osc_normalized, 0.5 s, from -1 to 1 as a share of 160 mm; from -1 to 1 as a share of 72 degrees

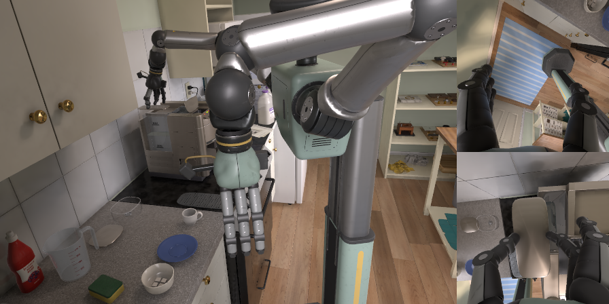R 643 -552 425, 31 -12 -94, -38 -92 0, 44, tips 0 -32 145, 23 78 145, 0 30 147, -23 78 145. L 323 464 442, 0 0 -100, 0 -100 0, 126, tips 0 76 145, 23 -74 147, 0 -74 147, -23 -74 147. Base. Camera 352 936 790, -3 -91 -41, -99 7 -9

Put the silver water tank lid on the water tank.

[0.019, -0.301, -0.163, -0.001, 0.000, -0.009, 0.54, 0.000, 0.000, 0.000, 0.000, 0.000, 0.000, 0.000, 0.000, 0.000, 0.000, 0.000, 0.000, 0.000, 0.000, 0.000, 0.000, 0.000, 0.000, -1.00, 0.000, 0.000, 0.000, 0.000, 0.000, 0.000, 0.000, 0.000, 0.000, 0.000, 0.000, 0.000, 0.000, 0.000, 0.000]
